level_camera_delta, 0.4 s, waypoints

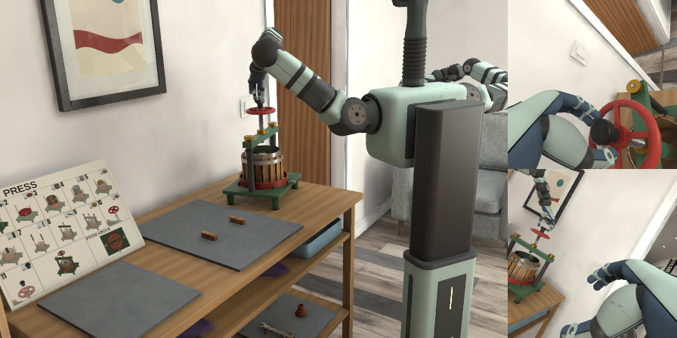R 605 290 1844, -64 75 -19, -75 -56 34, 60, tips 13 3 105, 20 76 105, 5 76 105, -8 34 55. L 8 264 1694, 0 100 -1, 27 -1 -96, 40, tips 12 -13 104, 20 -65 105, 5 -66 105, -8 -34 55. Base. Camera 643, -1 30 95, 100 5 0

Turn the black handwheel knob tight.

R500501501500500500501t500500500i500500500m500500500r500500499 L499500501500398502499t500499500i500501500m500500500r500500500 B500500500
